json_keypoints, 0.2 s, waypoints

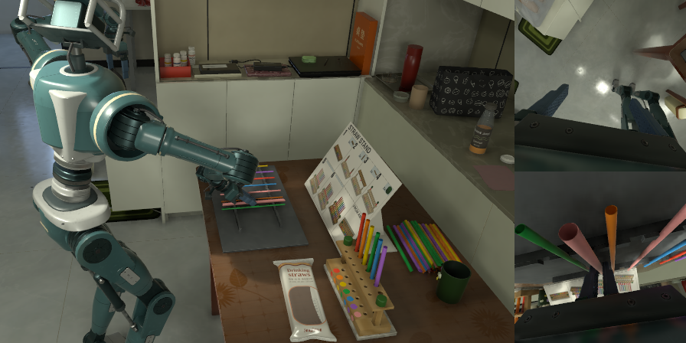R 481 -234 790, 66 -38 -65, 50 86 0, 10. L 353 441 1096, 0 0 -100, 0 -100 0, 110. Base. Camera -463 -1267 1766, 58 62 -52, 75 -66 4
{"right": {"points": [402.7, -188.7, 868.3, 473.9, -247.2, 790.0, 489.0, -221.3, 790.0]}, "left": {"points": [353.0, 440.5, 1215.9, 353.0, 375.5, 1095.9, 352.9, 505.5, 1095.9]}, "base": [0.0, 0.0, 0.000]}

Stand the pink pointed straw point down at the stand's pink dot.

{"right": {"points": [402.0, -194.6, 894.7, 473.4, -251.6, 815.7, 488.3, -228.0, 817.0]}, "left": {"points": [352.9, 440.5, 1215.9, 352.9, 375.5, 1095.9, 352.9, 505.5, 1095.9]}, "base": [0.0, -0.1, 0.000]}
